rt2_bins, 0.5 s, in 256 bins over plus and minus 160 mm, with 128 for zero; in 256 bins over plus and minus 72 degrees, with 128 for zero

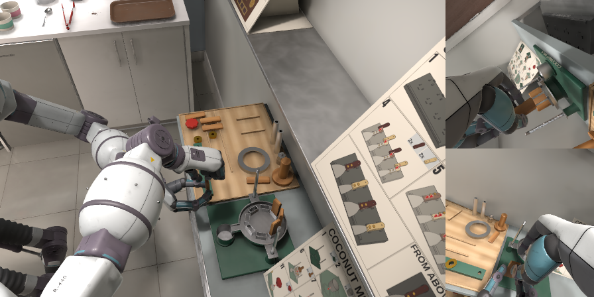R 733 -122 217, 9 13 -99, 99 -13 7, 14, tips 22 34 153, 23 82 155, 9 54 93. L 722 -121 148, 100 -1 0, 1 100 0, 21, tips 22 -38 153, 30 -81 154, 5 -80 154. Base. Camera 633 -705 1027, 16 63 -76, 98 -22 2

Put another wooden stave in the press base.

0 127 128 109 122 128 128 245 128 133 128 128 122 128 128 128 128 128 128 128 128 128 128 240 127 128 128 128 128 128 128 128 128 128 128 128
